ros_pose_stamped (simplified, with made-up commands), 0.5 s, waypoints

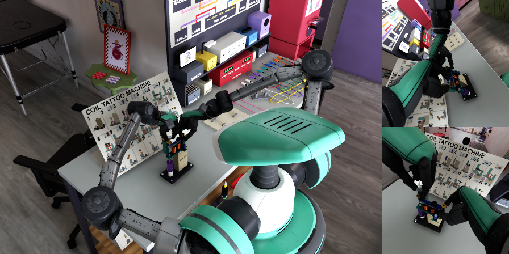R 465 -150 1061, 2 43 -90, 100 4 4, 3, tips 15 35 124, 16 60 125, 6 45 63, -10 43 56, -22 42 51. L 463 -73 1109, -1 -4 -100, -11 99 -4, 1, tips 9 -36 123, 21 -60 125, 7 -44 69, -10 -42 62, -22 -41 56. Base. Camera -223 566 1950, 51 -56 -65, -74 -67 0
right_pose: {position: {x: 0.4649, y: -0.1501, z: 1.0606}, orientation: {x: -0.673, y: -0.705, z: -0.166, w: 0.146}}
right_gripper: {position: 0.0028}
right_thumb: {thumb_x: 0.0153, thumb_y: 0.0347, thumb_z: 0.1237}
right_index: {index_x: 0.0157, index_y: 0.0598, index_z: 0.1254}
right_middle: {middle_x: 0.0064, middle_y: 0.0452, middle_z: 0.0630}
right_ring: {ring_x: -0.0104, ring_y: 0.0431, ring_z: 0.0560}
right_little: {little_x: -0.0219, little_y: 0.0419, little_z: 0.0510}
left_pose: {position: {x: 0.4627, y: -0.0726, z: 1.1095}, orientation: {x: 0.056, y: -0.998, z: 0.018, w: 0.005}}
left_gripper: {position: 0.0013}
left_thumb: {thumb_x: 0.0090, thumb_y: -0.0357, thumb_z: 0.1234}
left_index: {index_x: 0.0214, index_y: -0.0598, index_z: 0.1254}
left_middle: {middle_x: 0.0070, middle_y: -0.0442, middle_z: 0.0687}
left_ring: {ring_x: -0.0097, ring_y: -0.0419, ring_z: 0.0624}
left_little: {little_x: -0.0216, little_y: -0.0409, little_z: 0.0555}
base: {forward: 0.0000, left: 0.0000, turn_left: 0.000}

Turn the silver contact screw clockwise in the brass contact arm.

right_pose: {position: {x: 0.4642, y: -0.1500, z: 1.0611}, orientation: {x: -0.673, y: -0.706, z: -0.166, w: 0.146}}
right_gripper: {position: 0.0000}
right_thumb: {thumb_x: 0.0172, thumb_y: 0.0529, thumb_z: 0.1168}
right_index: {index_x: 0.0189, index_y: 0.0395, index_z: 0.1174}
right_middle: {middle_x: 0.0063, middle_y: 0.0449, middle_z: 0.0634}
right_ring: {ring_x: -0.0105, ring_y: 0.0434, ring_z: 0.0560}
right_little: {little_x: -0.0215, little_y: 0.0419, little_z: 0.0508}
left_pose: {position: {x: 0.4624, y: -0.0726, z: 1.1094}, orientation: {x: 0.056, y: -0.998, z: 0.018, w: 0.005}}
left_gripper: {position: 0.0099}
left_thumb: {thumb_x: 0.0165, thumb_y: -0.0294, thumb_z: 0.1234}
left_index: {index_x: 0.0156, index_y: -0.0650, index_z: 0.1253}
left_middle: {middle_x: 0.0070, middle_y: -0.0442, middle_z: 0.0684}
left_ring: {ring_x: -0.0097, ring_y: -0.0419, ring_z: 0.0621}
left_little: {little_x: -0.0213, little_y: -0.0409, little_z: 0.0555}
base: {forward: 0.0001, left: 0.0000, turn_left: 0.000}
